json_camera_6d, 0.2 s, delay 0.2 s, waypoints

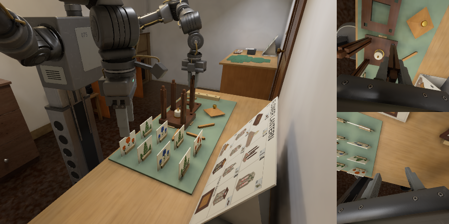R -98 28 439, 1 89 47, 4 46 -88, 58. L 124 -138 928, 1 89 46, 88 21 -42, 22. Base. Camera 1312, -1 -89 -46
{"right": {"position": [-0.098, 0.028, 0.439], "rotation": [0.999, -0.023, 0.029, 0.036, 0.465, -0.885], "gripper": 0.058}, "left": {"position": [0.124, -0.138, 0.928], "rotation": [0.474, -0.412, 0.778, 0.880, 0.213, -0.424], "gripper": 0.022}, "base": [0.000, 0.000, 0.000]}

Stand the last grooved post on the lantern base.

{"right": {"position": [-0.099, 0.027, 0.439], "rotation": [0.999, -0.025, 0.028, 0.036, 0.459, -0.888], "gripper": 0.058}, "left": {"position": [0.124, -0.131, 0.932], "rotation": [0.476, -0.408, 0.779, 0.879, 0.210, -0.427], "gripper": 0.000}, "base": [0.000, 0.000, -0.001]}
